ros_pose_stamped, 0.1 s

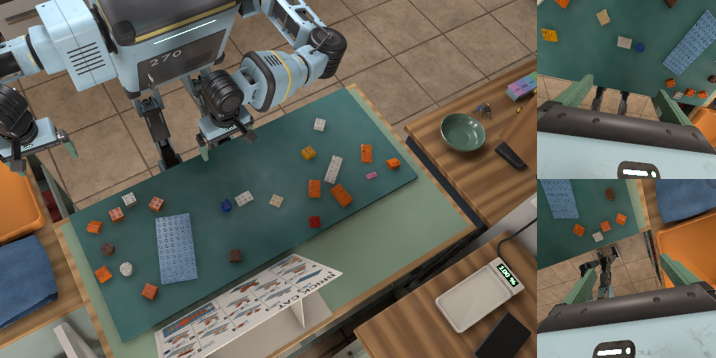R 290 -428 1087, 0 4 -100, -12 -99 -4, 110. L 431 -38 1050, 0 0 -100, 0 -100 0, 110. Base. Camera 981 -294 2019, -38 27 -88, 51 86 4
right_pose: {position: {x: 0.2898, y: -0.4278, z: 1.0871}, orientation: {x: -0.998, y: 0.060, z: 0.000, w: 0.018}}
right_gripper: {position: 0.1100}
left_pose: {position: {x: 0.4307, y: -0.0376, z: 1.0500}, orientation: {x: 1.000, y: 0.000, z: 0.001, w: 0.000}}
left_gripper: {position: 0.1100}
base: {forward: 0.0000, left: 0.0000, turn_left: 0.000}

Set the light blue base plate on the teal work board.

right_pose: {position: {x: 0.2915, y: -0.4342, z: 1.0819}, orientation: {x: -0.996, y: 0.083, z: -0.001, w: 0.028}}
left_pose: {position: {x: 0.4306, y: -0.0376, z: 1.0502}, orientation: {x: 1.000, y: 0.000, z: 0.001, w: 0.000}}
base: {forward: -0.0001, left: 0.0002, turn_left: 0.000}
